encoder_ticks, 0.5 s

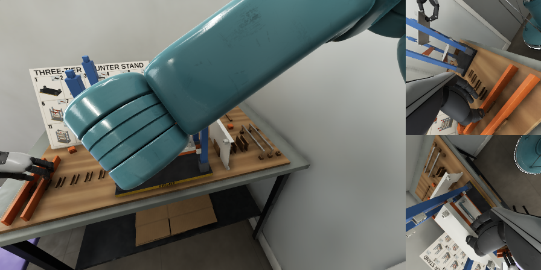R joints 146 8 -107 122 -109 77 111, 505 -3 1097, 100 9 0, 1 -5 -100, 0, tips 18 44 119, 23 58 122, 5 57 121. L joints 83 52 -63 60 111 -74 -96, 628 361 879, 34 0 -94, 0 100 0, 25, tips 15 -27 124, 21 -67 125, 4 -67 125. Torso joints 213. Base. Head -16 38. Camera 192 -24 1279, 76 -22 -61, -27 -96 0
3712,2140,828,3433,808,2927,3315,0,18,44,119,23,58,122,5,57,121,2997,2637,1328,2730,3310,1201,957,25,15,-27,124,21,-67,125,4,-67,125,213,0,0,2048,1867,2479

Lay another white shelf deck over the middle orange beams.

3684,2100,758,3458,652,2956,3416,0,20,63,109,22,48,118,5,50,117,2997,2637,1329,2730,3310,1201,957,25,15,-27,124,21,-67,125,4,-67,125,213,0,0,2048,1867,2480
